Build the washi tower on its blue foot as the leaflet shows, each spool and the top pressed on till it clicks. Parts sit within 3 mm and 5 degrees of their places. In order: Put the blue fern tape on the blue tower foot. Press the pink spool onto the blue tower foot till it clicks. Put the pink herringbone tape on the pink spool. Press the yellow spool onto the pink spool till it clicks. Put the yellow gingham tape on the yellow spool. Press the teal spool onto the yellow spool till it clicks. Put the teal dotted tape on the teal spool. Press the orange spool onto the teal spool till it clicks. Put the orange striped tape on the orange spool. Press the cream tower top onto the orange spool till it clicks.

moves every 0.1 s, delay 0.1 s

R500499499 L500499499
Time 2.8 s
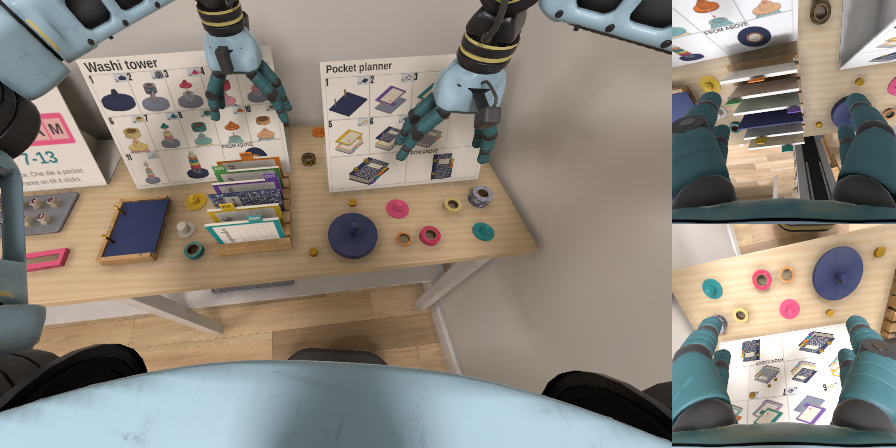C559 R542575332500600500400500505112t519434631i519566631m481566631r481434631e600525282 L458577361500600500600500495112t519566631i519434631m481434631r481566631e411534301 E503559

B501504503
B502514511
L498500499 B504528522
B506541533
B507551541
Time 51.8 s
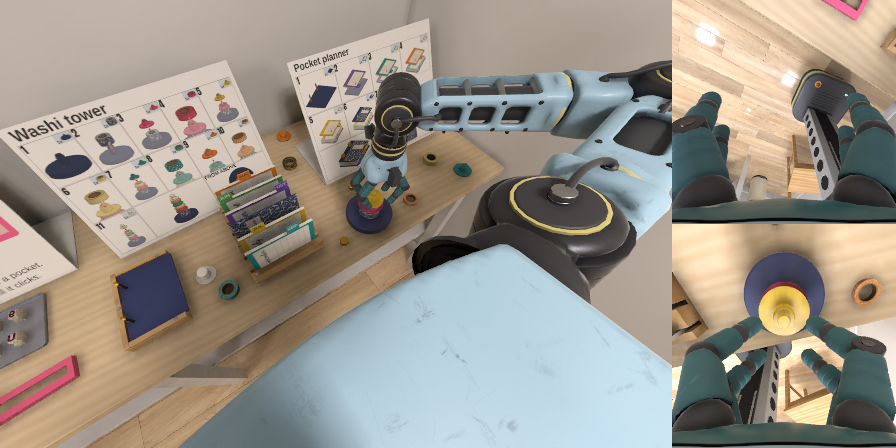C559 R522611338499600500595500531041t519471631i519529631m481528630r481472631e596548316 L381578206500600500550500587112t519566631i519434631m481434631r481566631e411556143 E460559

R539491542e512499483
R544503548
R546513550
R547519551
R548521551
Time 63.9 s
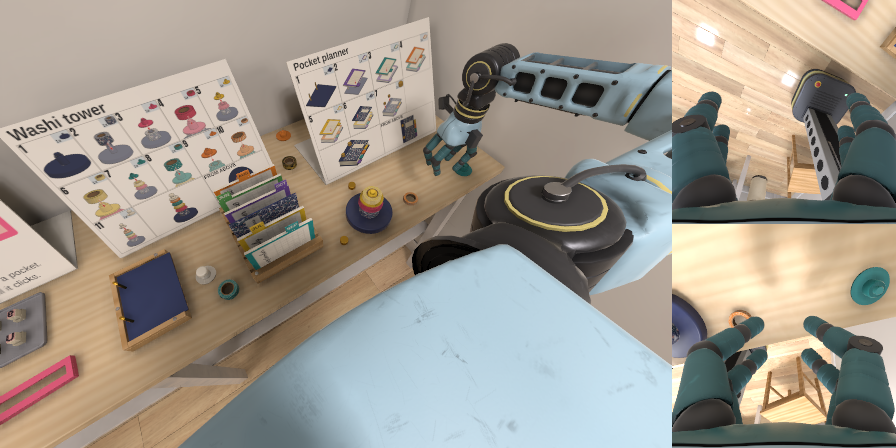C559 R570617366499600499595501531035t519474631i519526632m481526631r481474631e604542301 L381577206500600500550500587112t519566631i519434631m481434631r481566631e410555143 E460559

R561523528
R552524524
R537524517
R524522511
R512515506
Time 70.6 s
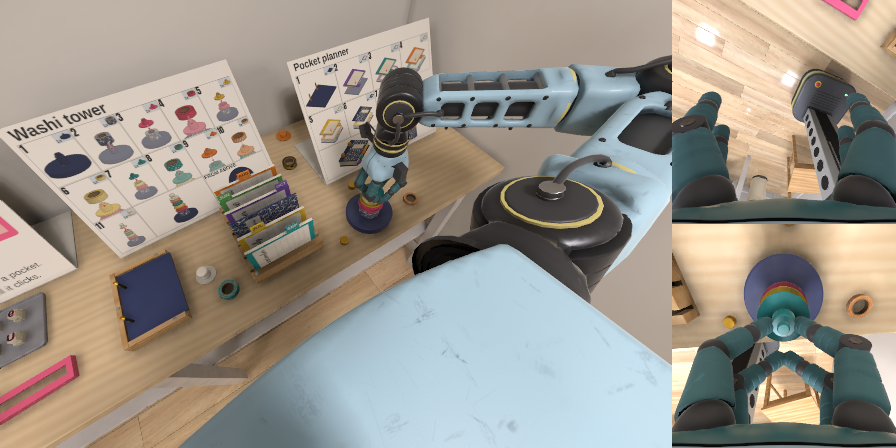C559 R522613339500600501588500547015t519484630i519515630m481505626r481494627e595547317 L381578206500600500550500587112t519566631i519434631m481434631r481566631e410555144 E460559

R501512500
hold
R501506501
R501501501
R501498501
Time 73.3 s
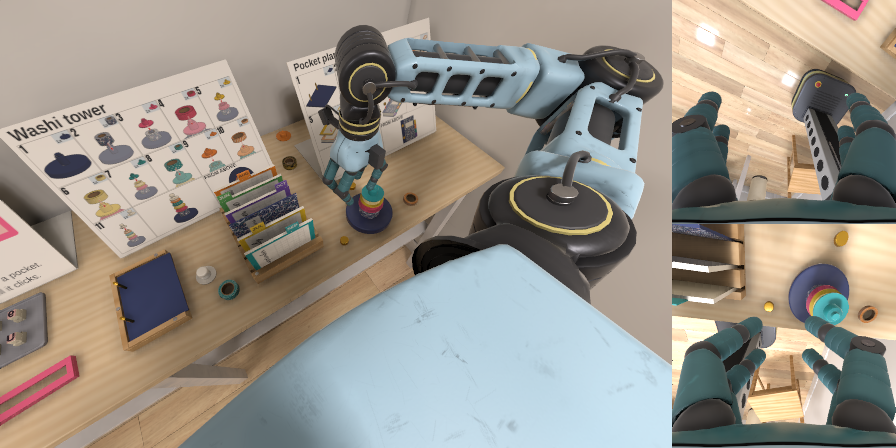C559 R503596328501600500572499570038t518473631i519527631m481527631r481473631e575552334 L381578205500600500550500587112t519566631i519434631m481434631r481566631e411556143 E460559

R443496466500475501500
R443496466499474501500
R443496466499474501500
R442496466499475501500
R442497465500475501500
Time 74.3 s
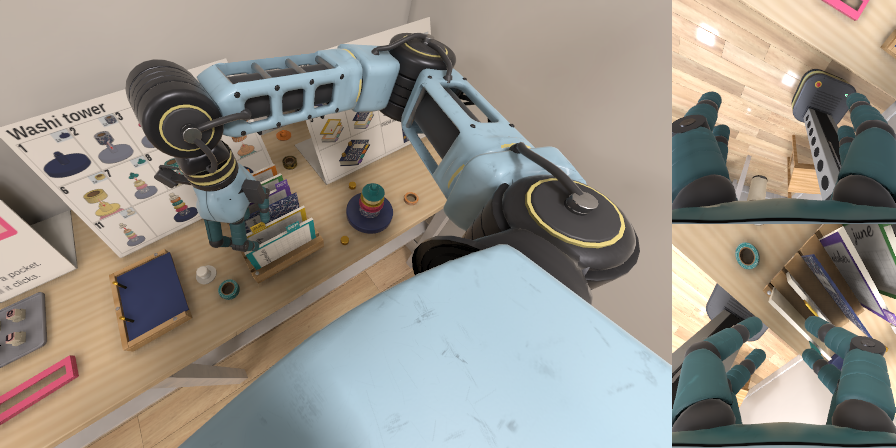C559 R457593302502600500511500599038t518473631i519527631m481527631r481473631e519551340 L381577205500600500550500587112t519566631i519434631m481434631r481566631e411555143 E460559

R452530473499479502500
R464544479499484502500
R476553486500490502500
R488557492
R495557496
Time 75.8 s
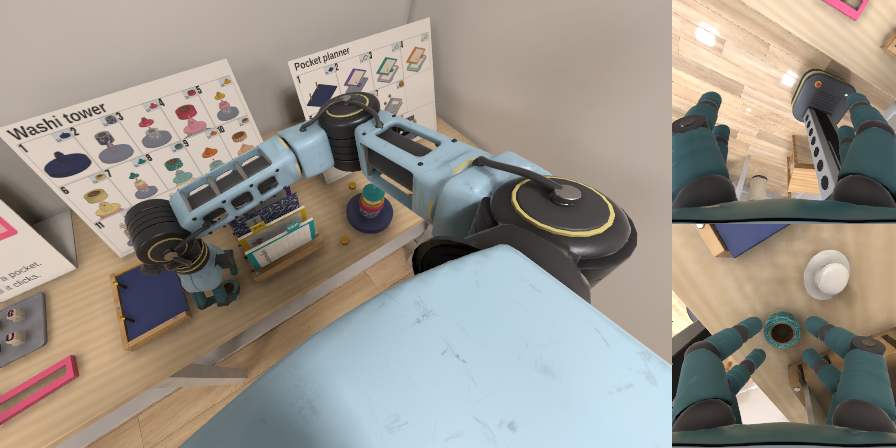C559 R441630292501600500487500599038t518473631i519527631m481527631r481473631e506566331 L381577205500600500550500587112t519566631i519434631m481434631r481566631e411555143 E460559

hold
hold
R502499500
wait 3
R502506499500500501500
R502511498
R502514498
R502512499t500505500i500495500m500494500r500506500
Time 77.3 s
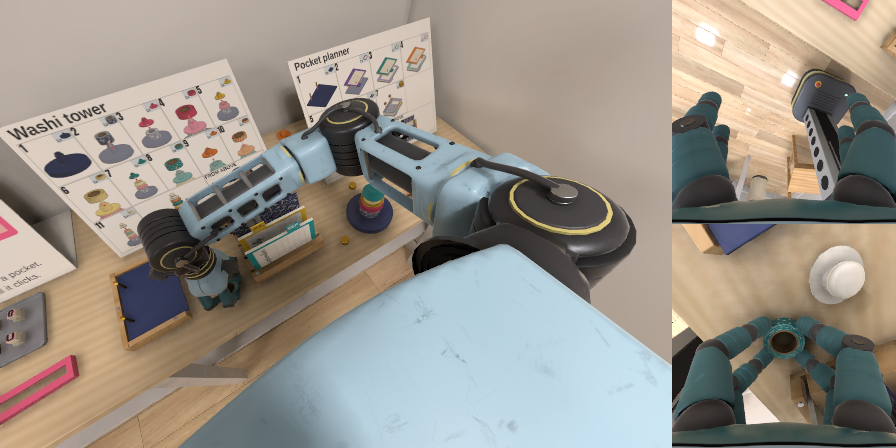C559 R441635292500600500487500599022t519481631i519519630m481518631r481481631e506569331 L381577205500600500550500587112t519566631i519434631m481434631r481566631e411555143 E460559

Rt500510497i500485495m500485494r500516494
Rt500507498i500489497m500488496r500512496
Rt500507498i500488496m500487496r500514495
Rt500508497i500487495m500486495
hold
R501499500t500504499i500492497m500491497r500509497
R502489500
R502478500
R502464500
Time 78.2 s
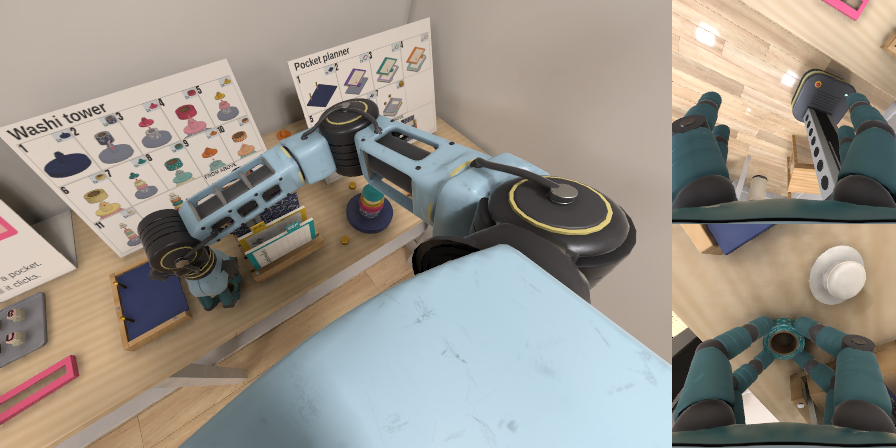C559 R441634292500600500487500599019t519482630i519518630m481517630r481482631e506567331 L381577205500600500550500587112t519566631i519434631m481434631r481566631e411555143 E460559

R501454500
R501447500t499506498i500490497m500490497r500511496
R502444500t499507497i500488496m500488496r500513495
R505440502500502500500t499508497i500487495m500486495r500515494
R509437505500504500500
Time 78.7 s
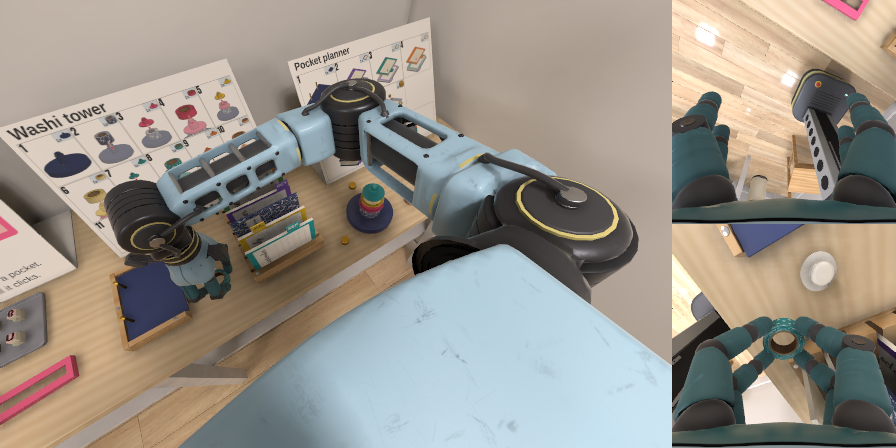C559 R441616292499600500487500599019t519483630i519517630m481517630r481483630e506559333 L381577205500600500550500587112t519566631i519434631m481434631r481566631e411555143 E460559

R519437511500510500500r500514495
R529442518500515499500
R539454523500521499500
R544467527500524499500
R547478528500526499500
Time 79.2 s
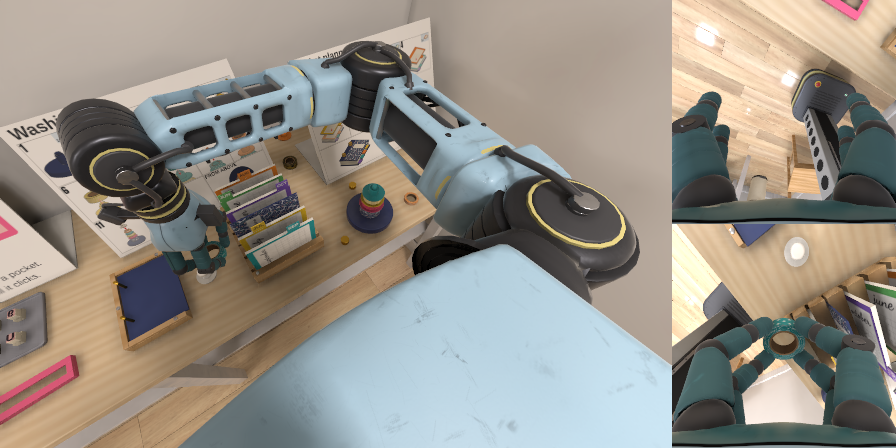C559 R450594298499600500504500600018t519483630i519517630m481517630r481483630e516550339 L381577205500600500550500587112t519566631i519434631m481434631r481566631e411556143 E460559

R548485529500526499500
R548490529500527499500
R548493529500527499500
R548496529500527499500
R548498529499527499500
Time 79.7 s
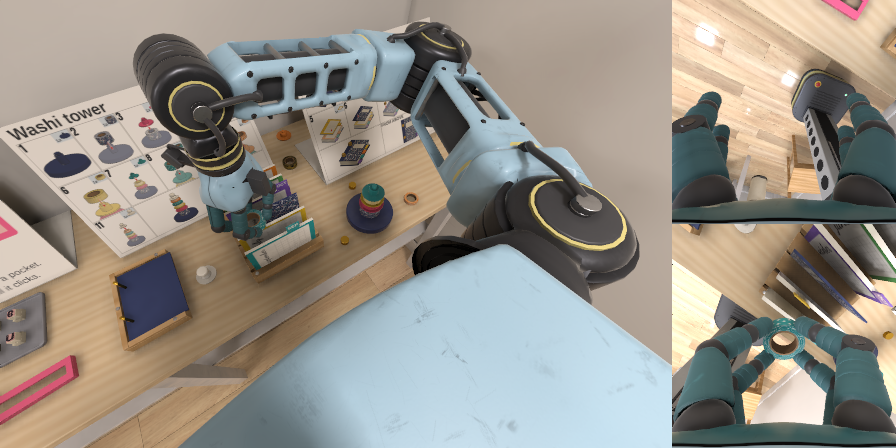C559 R467589309499600500538500593018t519483630i519517630m481517630r481483630e537549344 L381577205500600500550500587112t519566631i519434631m481434631r481566631e411555143 E460559

R548501529499527499500
R548503530500527499500
R548505529500527499500
R548508529500527499500
R548510529500527499500
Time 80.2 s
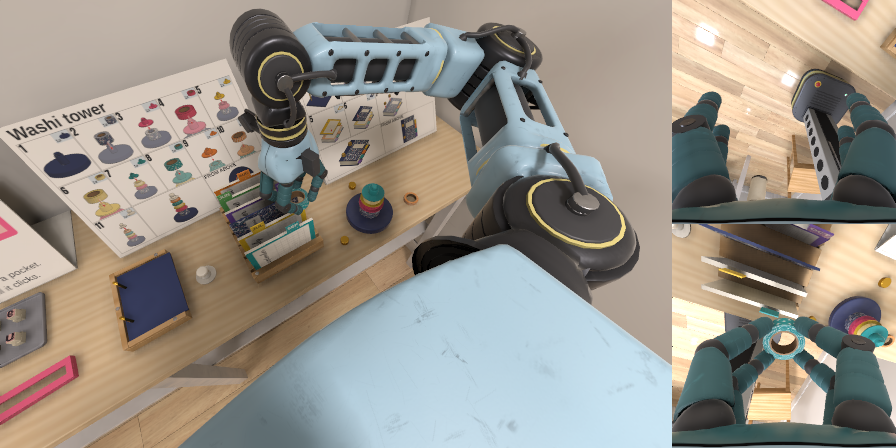C559 R485589320499600500568501573018t519483630i519517630m481517630r481483630e560550341 L381577205500600500550500587112t519566631i519434631m481434631r481566631e411555143 E460559

R548512529500527499500
R548514529500527499500
R548515529500527499500
R548516529500527499500
R547518528500526499500
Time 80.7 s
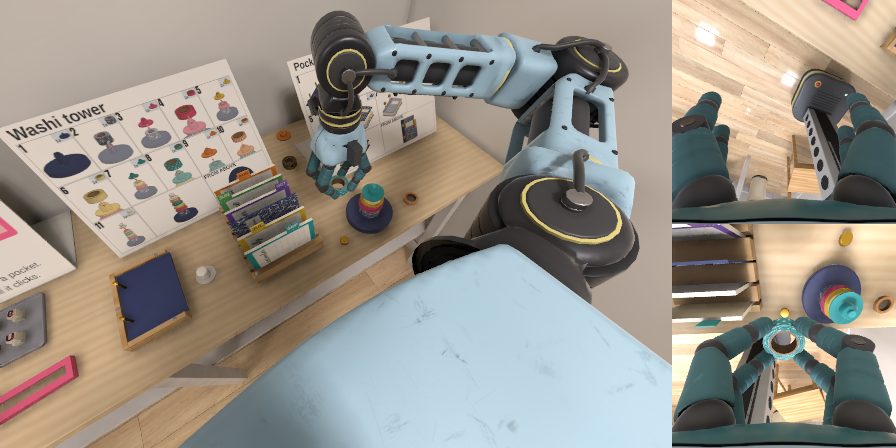C559 R503594332499600499590501544018t519483630i519517630m481517630r481483630e581550330 L381577205500600500550500587112t519566631i519434631m481434631r481566631e411555143 E460559

R544520527500525499500
R540522524501522500500
R531523518501516500500
R521521512501510500500
R512515506
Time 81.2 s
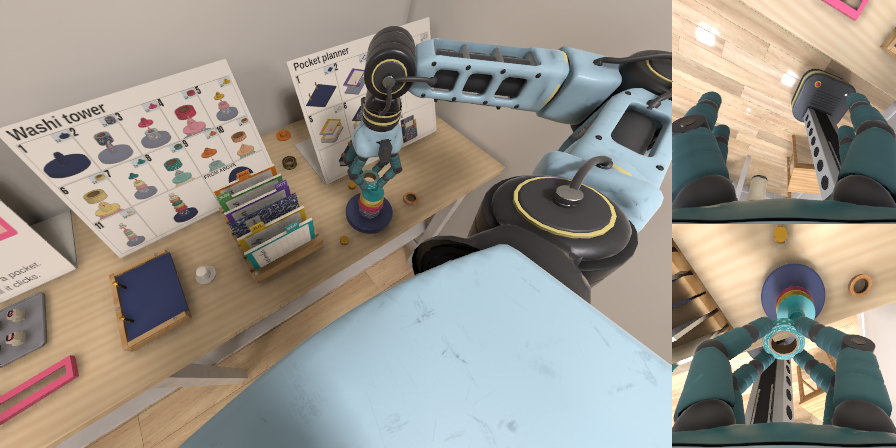C559 R518603341499600499599501516018t519483630i519517630m481517630r481483630e593548320 L381577206500600500550500587112t519566631i519434631m481434631r481566631e410555143 E460559

hold
hold
hold
hold
hold
hold
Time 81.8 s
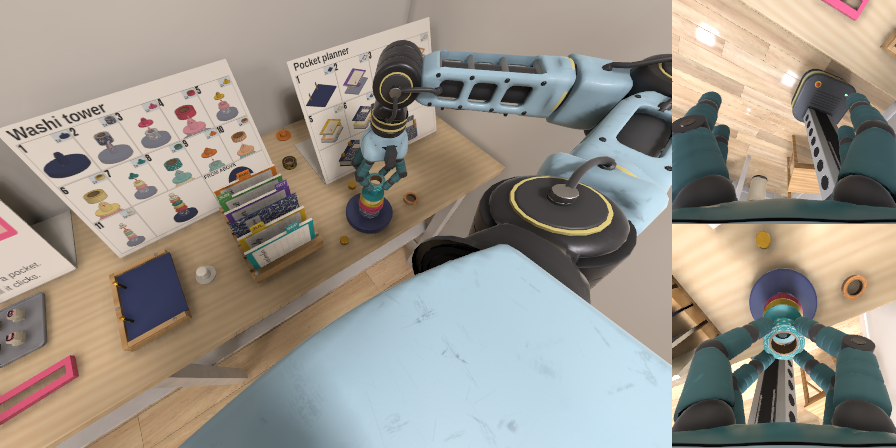C559 R520606342500600500599500514018t519483630i519517630m481517630r481483630e593548319 L381577206500600500550500587112t519566631i519434631m481434631r481566631e410555143 E460559

R500499499
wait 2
R500501499
R499502499500500499500
R499505498
R499506499
R500507499
R500507499
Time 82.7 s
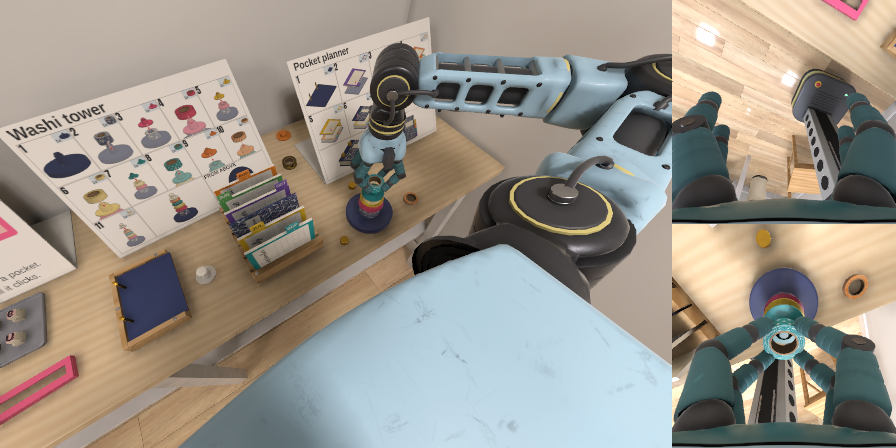C559 R520607342500600500599500514018t519483630i519517630m481517630r481483630e593548320 L381577206500600500550500587112t519566631i519434631m481434631r481566631e410555143 E460559

R501507499
R501508499
R501508499
R501508499
R500507499
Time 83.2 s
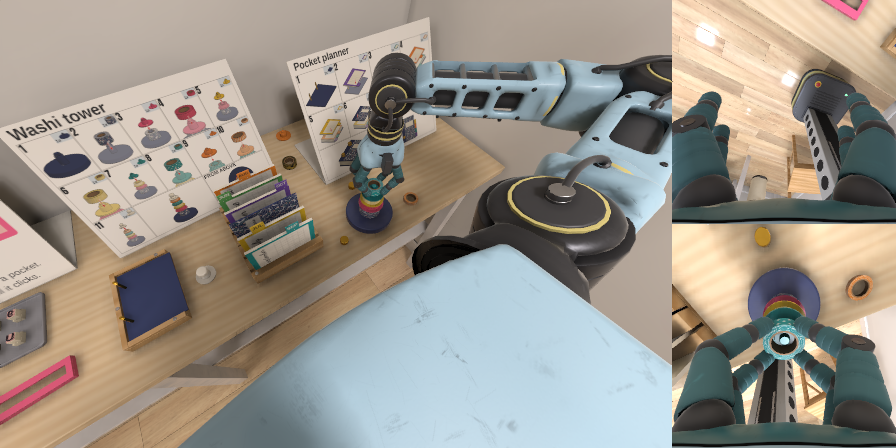C559 R520610342501600500599499514018t519483630i519517630m481517630r481483630e592549320 L381577206500600500550500587112t519566631i519434631m481434631r481566631e410555143 E460559

R500507499
R500505499
hold
hold
hold
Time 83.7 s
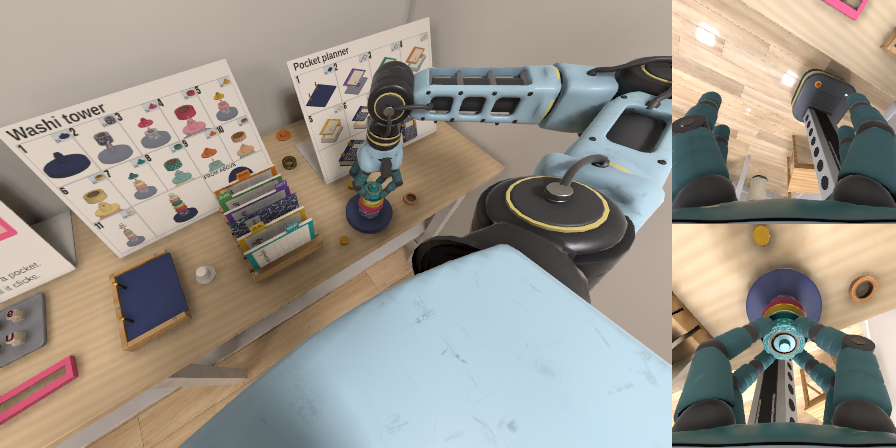C559 R520612342501600500599499514018t519483630i519517630m481517630r481483630e592549320 L381577205500600500550500587112t519566631i519434631m481434631r481566631e410555143 E460559

Rt500504499i500493498m500492497r500507498
R501500499500500501500t500501500i500499500m500499500r500501500
Rt500498500i500502500m500502500r500498500
Rt500496500i500504500m500504500r500496500
Rt500492500i500507500m500508500r500492500
R500499500t500491500i500509500m500510500r500490500
R500495500t500494500m500507500r500493500
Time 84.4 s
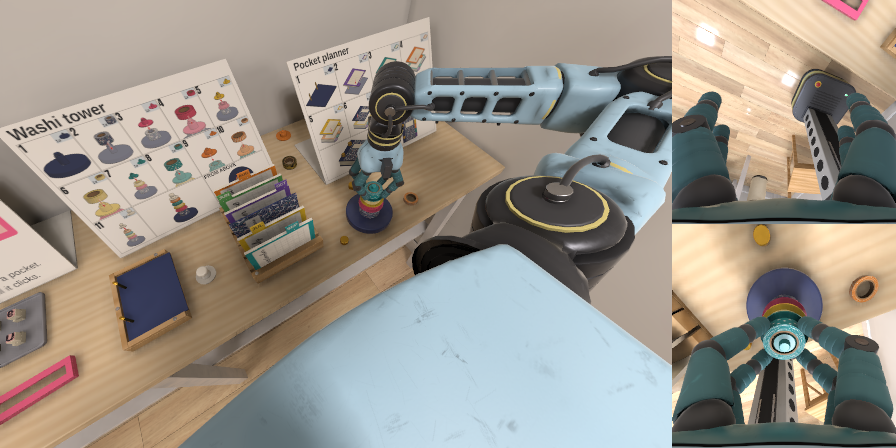C559 R520612342500600500599500514030t519477630i519523630m481523631r481477631e593549320 L381577205500600500550500587112t519566631i519434631m481434631r481566631e410555143 E460559

R500490500t500497500i500504500m500503500r500497500
R499485500t500500501i500501501
R497481502
R492478505499501500500
R486477509499502500500t500505500i500495500m500496500r500504500
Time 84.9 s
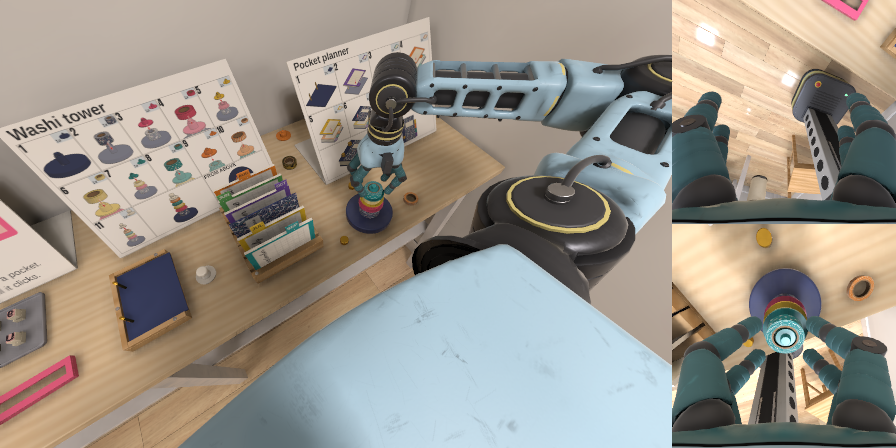C559 R519608343500600500599500514039t519473631i519528631m481528631r481472631e592549321 L381577206500600500550500587112t519566631i519434631m481434631r481566631e410555143 E460559

R477478515499504500500
R469479521499505500500t500505500i500495500m500496500r500504500
R459481527500506500500t500503500i500496500m500496500r500504500e459506534
R451482532501507500500t500503499i500495498m500496499r500504499e451505536
R445483536503507500500t500501500i500498500m500497500r500502500e444502535
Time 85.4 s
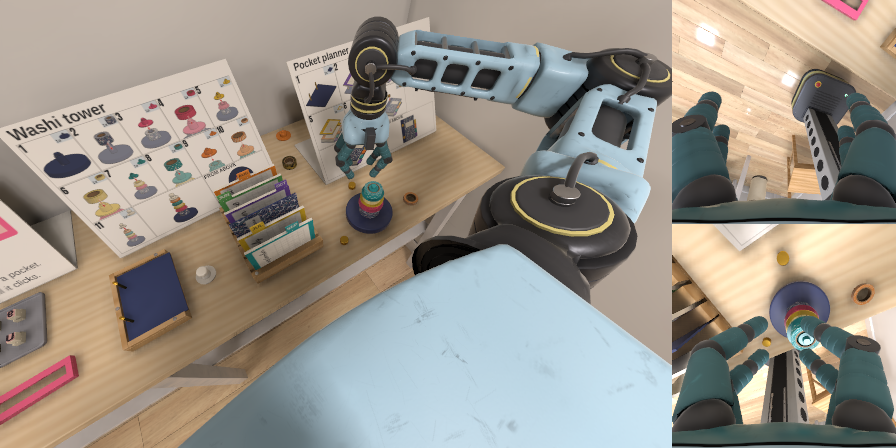C559 R508600350500600498600500508028t519478631i519522631m481523631r481477631e580551331 L381578206500600500550500587112t519566631i519434631m481434631r481566631e411555143 E460559

R442483538504507500500t500504499i500494498m500495499r500505499
R441482539507508500500t500499501i500501501m500501501r500499501
R441480540509508501500t500503499i500495499m500496499r500505499
R443477540511508501500t500498501i500502501m500501501r500499501
R444475540513507500500
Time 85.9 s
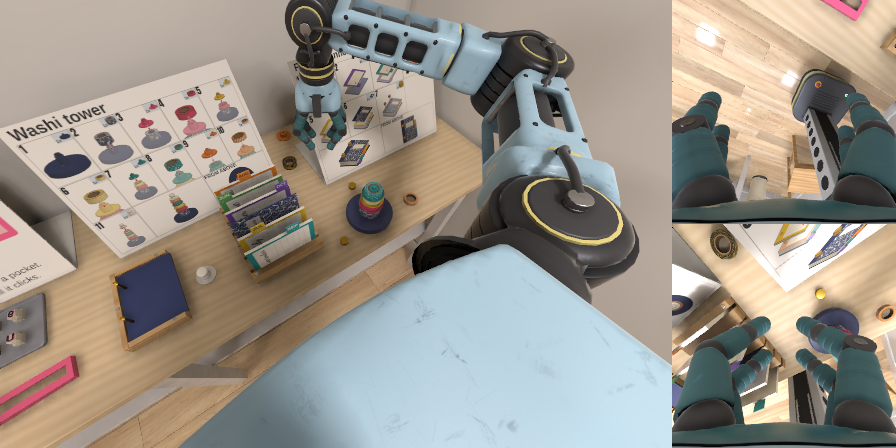C559 R486593365500600504600500498021t519481630i519518630m481519630r481481630e556551342 L381578205500600500550500587112t519566631i519434631m481434631r481566631e411556143 E460559

R446473541515506500500m500502501
R448472541516506499500
R452472541518506499500
R457472541519505499500
R466473543520505499500
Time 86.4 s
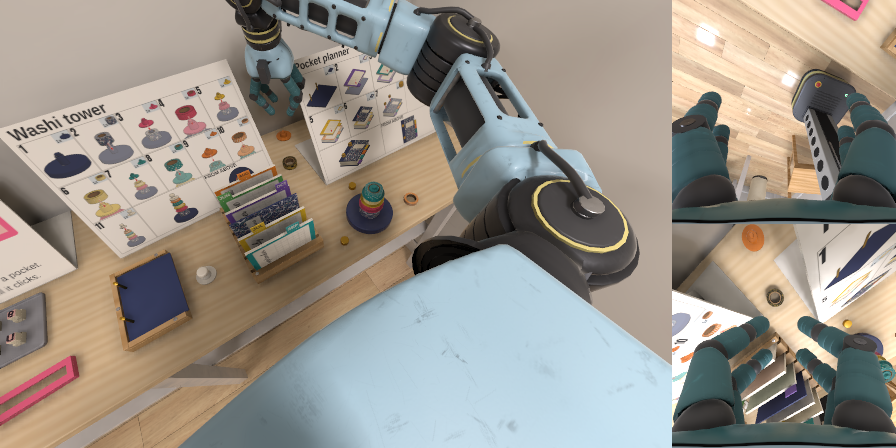C559 R466583382503598521599499489025t519479631i519520631m481521631r481480631e532545343 L381578205500600500550500587112t519566631i519434631m481434631r481566631e411556143 E460559

R474473546520506498500
R483472549521508497500
R489472552522509497500
R495482552523508496500
R499497550522505496500
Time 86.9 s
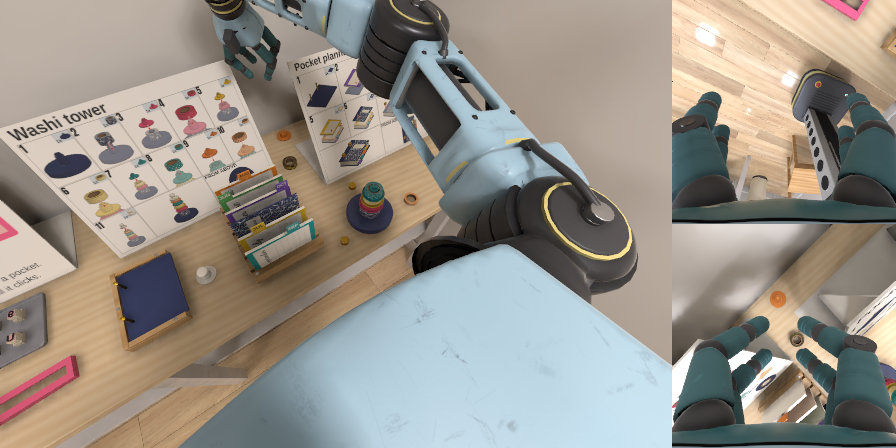C559 R456573400510589544598500479025t519479631i519520631m481521631r481480631e514539337 L381578205500600500550500587112t519566631i519434631m481434631r481566631e411556143 E460559

R502514540519501496500
R504527530515497497500
R505535520511495498500
R506539513508493499500
R506540508506492500500
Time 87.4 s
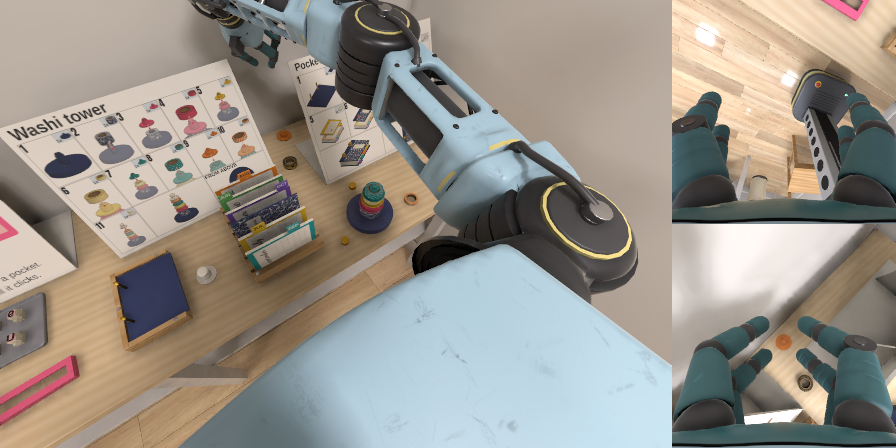C559 R456579414513578562598500479025t519479631i519520631m481521631r481480631e513544337 L381578205500600500550500587112t519566631i519434631m481434631r481566631e411556143 E460559

R505540505505492500500
R505539503505492500500
R505539501504491500500
R505539500504491500500
R504540499504490500500
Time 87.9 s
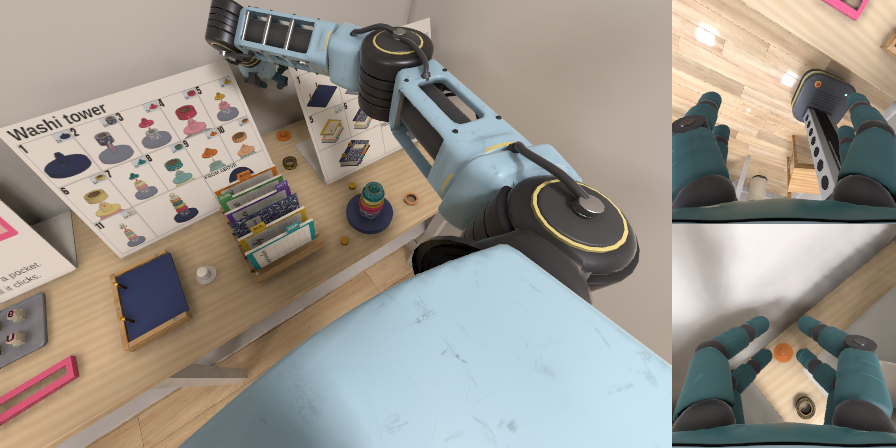C559 R458595416507573568599500490025t519479631i519520631m481521631r481480631e521551340 L381578205500600500550500587112t519566631i519434631m481434631r481566631e411556143 E460559

R504541499505489501500
R504542498506488501500
R503544496506487501500
R502545495507486501500
R502545494507485501500
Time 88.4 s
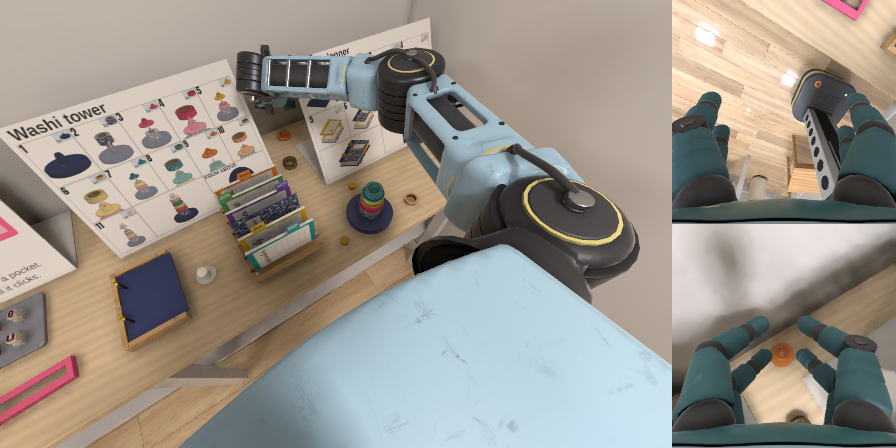C559 R458611416496568573600500505025t519479631i519520631m481521631r481480631e528559342 L381578205500600500550500587112t519566631i519434631m481434631r481566631e411556143 E460559

R502544493508484501500
R502538493507485501500
R501530493507488502500
R501519495
R500510497502495501500
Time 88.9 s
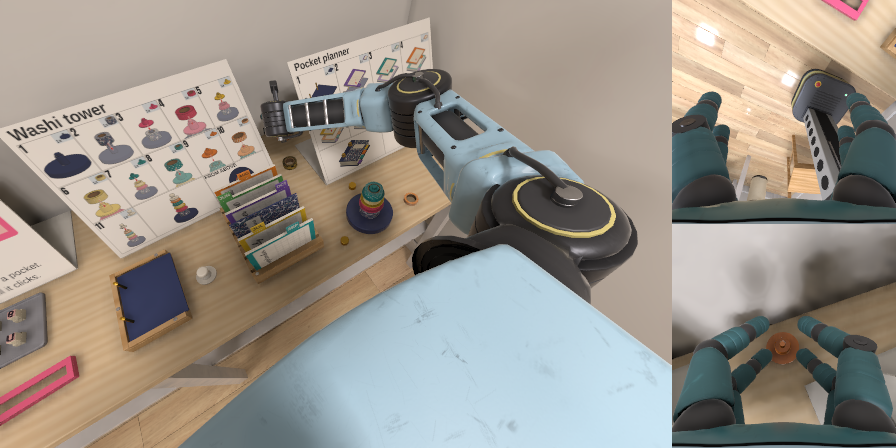C559 R458626414481560578597500523025t519479631i519520631m481521631r481480631e534565341 L381578205500600500550500587112t519566631i519434631m481434631r481566631e411556143 E460559

R501504498
R501501499500499500500
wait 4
R501499500
hold
hold
R499504509
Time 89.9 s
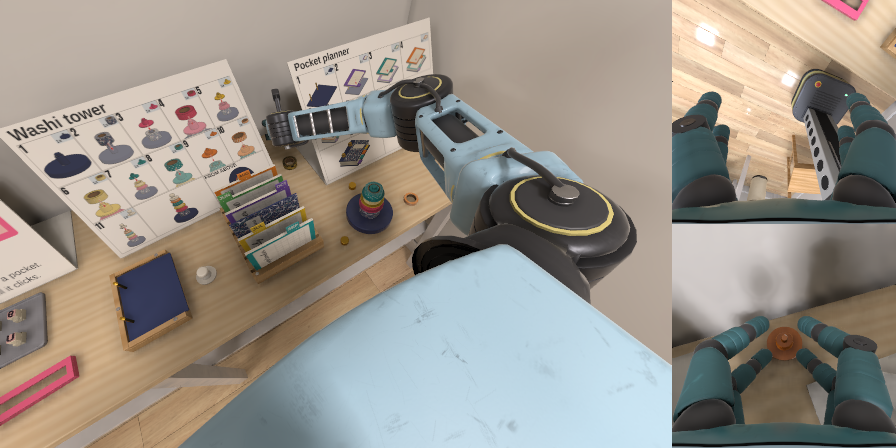C559 R458628413479559578597500526025t519479631i519520631m481521631r481480631e534565341 L381578205500600500550500587112t519566631i519434631m481434631r481566631e411556143 E460559

R497509517501500500500
R497512519
R497512515
R499508509
R500504504
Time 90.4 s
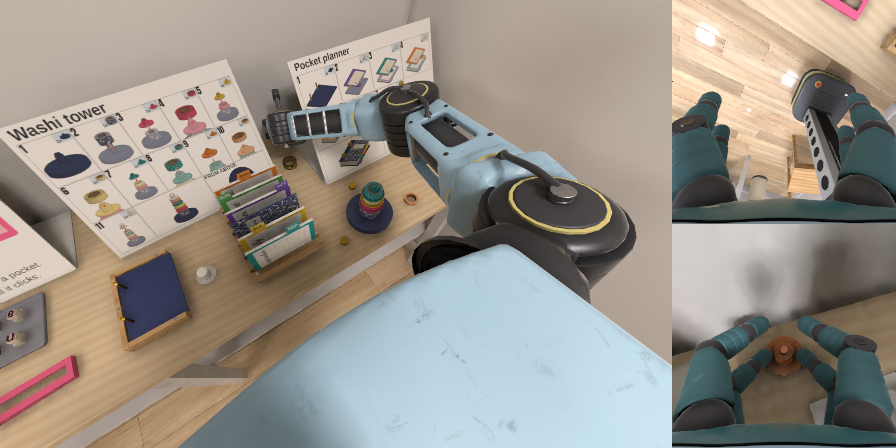C559 R457631419479559578597500526025t519479631i519520631m481521631r481480631e528568340 L381578205500600500550500587112t519566631i519434631m481434631r481566631e411556143 E460559

hold
Rt500506500i500495500m500495500r500505500
hold
R501500500t500506500i500495500m500495500r500505500
Rt500505500i500495500m500499500r500500499
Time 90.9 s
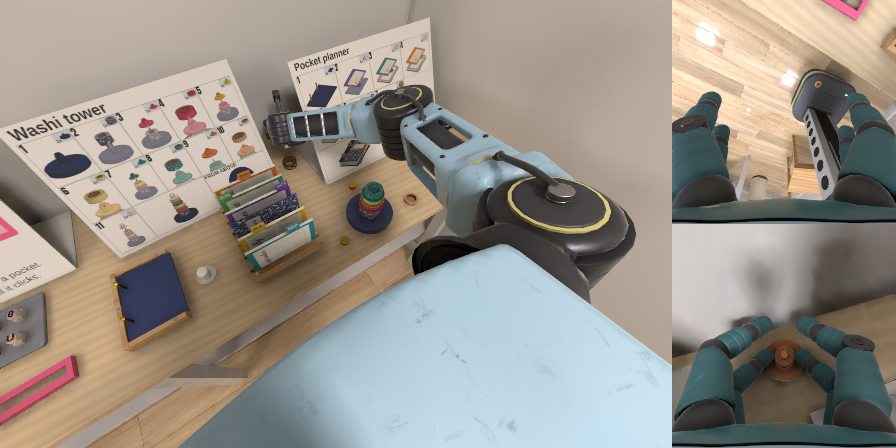C559 R457632419479559578597500526017t519484631i519517631m481518632r481482631e528569339 L381578205500600500550500587112t519566631i519434631m481434631r481566631e411556143 E460559

Rt500502499i500497499m500496498r500504498
Rt500506497i500491496m500488495r500512495
Rt500511494i500484492m500480491r500521492
Rt500513494i500480490m500475489r500525489
Ri500485493
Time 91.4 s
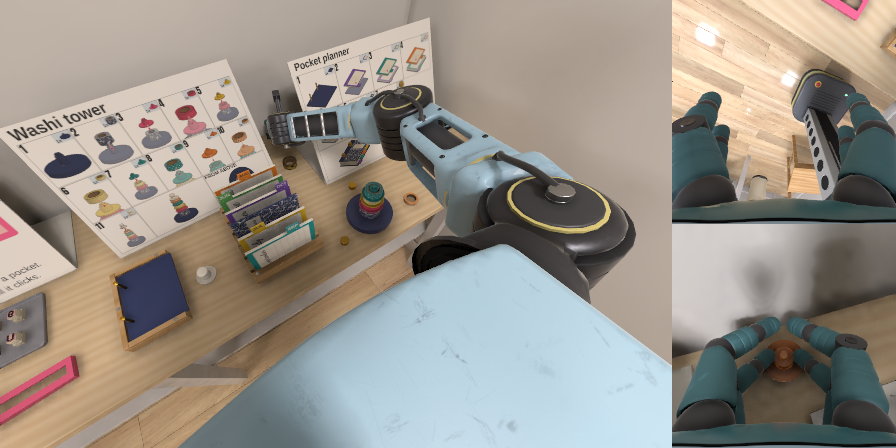C559 R457632420479559578597500526000t519493628i519506627m481517631r481483631e528569339 L381578205500600500550500587112t519566631i519434631m481434631r481566631e411556143 E460559

Rt500504498i500492496m500480491r500520491
Rt500498501i500502501m500489497r500511497
Rt500494502i500508503m500495499r500505499
Rt500494502m500495499r500505499
Rt500498501i500503501m500491497r500509497
Rt500507497i500491495m500482492r500518492
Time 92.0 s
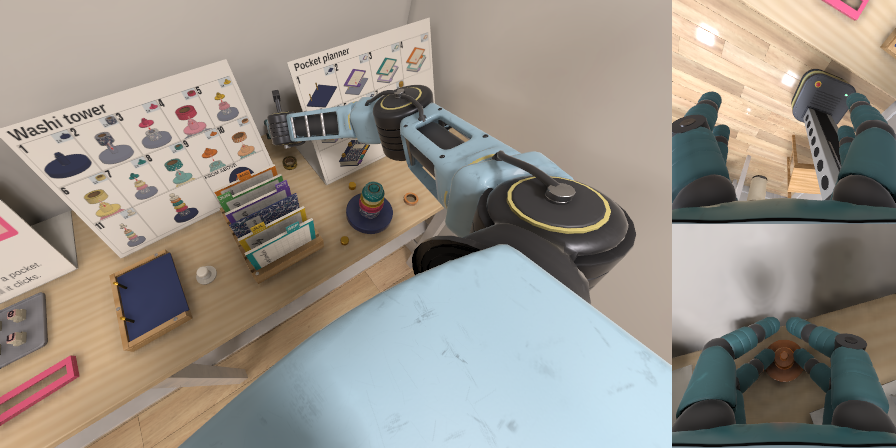C559 R457632420479559578597500526007t519488630i519511629m481517631r481483631e528569340 L381578205500600500550500587112t519566631i519434631m481434631r481566631e411556143 E460559

Rt500512494i500482491m500475488r500525488
Rt500511495
Rt500504498i500493496m500480491r500521491
Rt500497501i500503501m500489496r500511496
Rt500493503i500509504m500495499r500505499
Ri500508503m500495499r500505499
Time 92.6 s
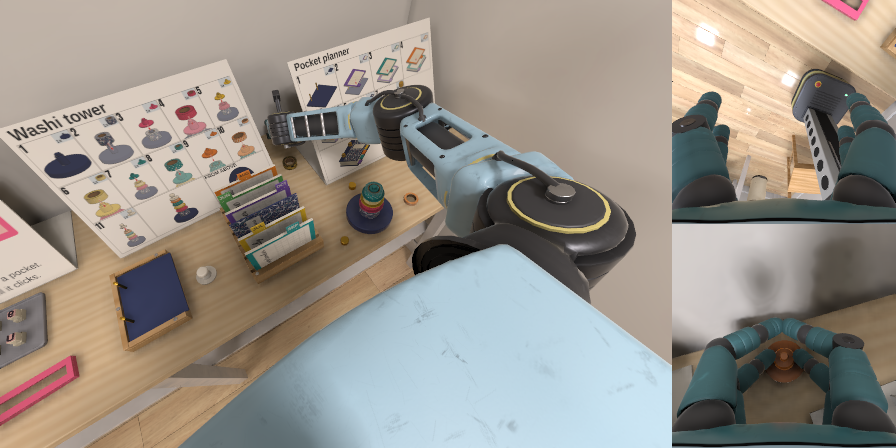C559 R457632420479559578597500526000t519490628i519507627m481517631r481483631e528569339 L381578205500600500550500587112t519566631i519434631m481434631r481566631e411556143 E460559

Rt500499501i500503501m500491497r500509497
Rt500507497i500490496m500482493r500518493
Rt500513494i500482491m500475488r500525488
hold
Rt500504498i500493496m500480491r500521491
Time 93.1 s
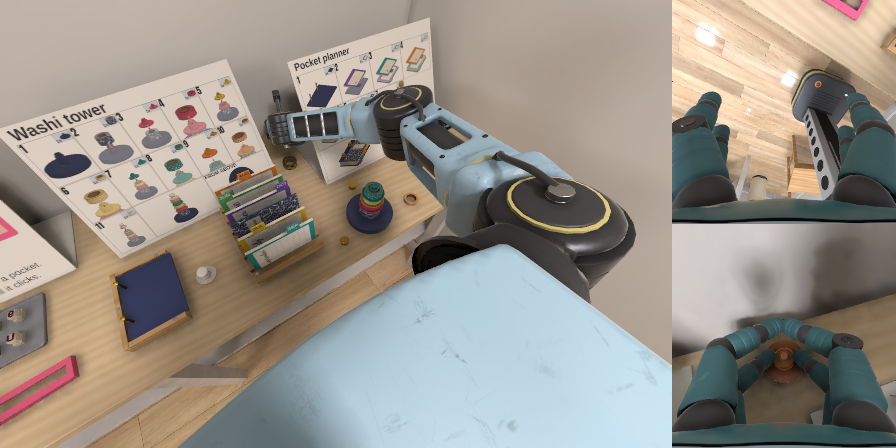C559 R457632420479559578597500526000t519493627i519505626m481516631r481484631e528569339 L381578205500600500550500587112t519566631i519434631m481434631r481566631e411556143 E460559

Rt500498501i500503501m500489496r500511496
Rt500493503i500509504m500496499r500505499
Ri500508503
Rt500498501i500503501m500491497r500509497
Rt500507497i500490496m500482493r500518493
Rt500513494i500482491m500475488r500525488
hold
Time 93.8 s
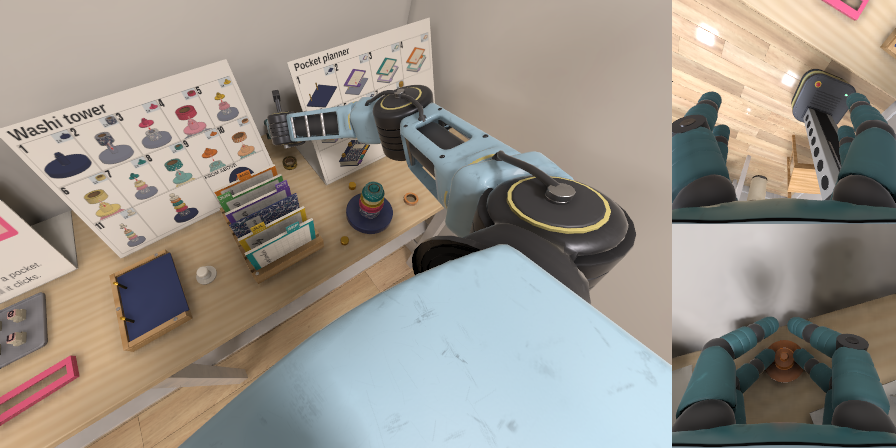C559 R457632420479559578597500526000t519491628i519507627m481517631r481484631e528569339 L381578205500600500550500587112t519566631i519434631m481434631r481566631e411556143 E460559

Rt500504498i500493496m500479491r500520491
Rt500498501i500503501m500489496r500511496
Rt500493503i500509504m500496499r500504499
Ri500509503
Rt500498500i500503501m500491497r500509497
Rt500507497i500490496m500482493r500518493
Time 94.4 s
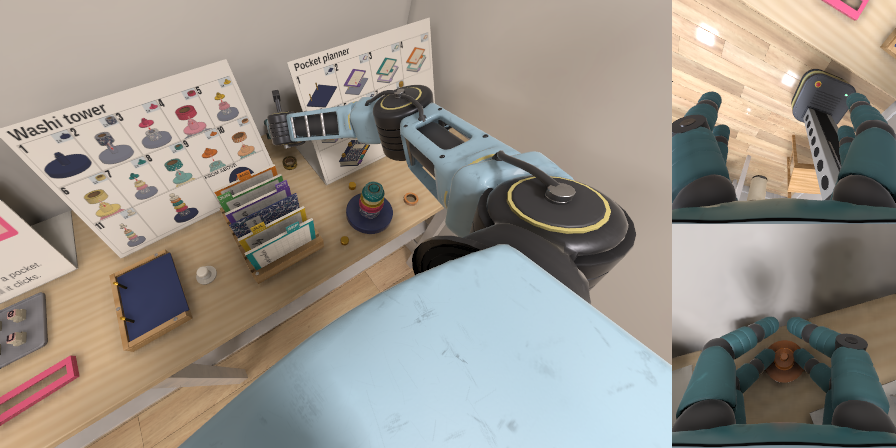C559 R457632420479559578597500526009t519487630i519512629m481517631r481483631e528569340 L381578205500600500550500587112t519566631i519434631m481434631r481566631e411556143 E460559

Rt500513494i500482491m500475488r500525488
hold
Rt500504498i500493496m500480491r500520491
Rt500497501i500503501m500489496r500511496
Rt500493503i500509504m500496499r500504499
Ri500509503
